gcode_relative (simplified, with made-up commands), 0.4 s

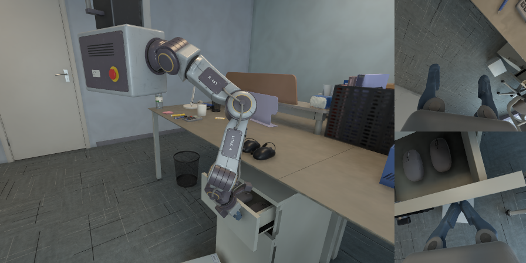R 90 -447 570, 50 -20 -84, -39 -92 -1, 0. L 387 355 925, 0 0 -100, 0 -100 0, 72. Base. Camera -463 -677 1073, 77 56 -31, 59 -81 0

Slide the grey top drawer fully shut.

T1 G91 G1 X45.8 Y-20.3 Z0.7 A-1.8 B-4.8 C-0.2 S0.0
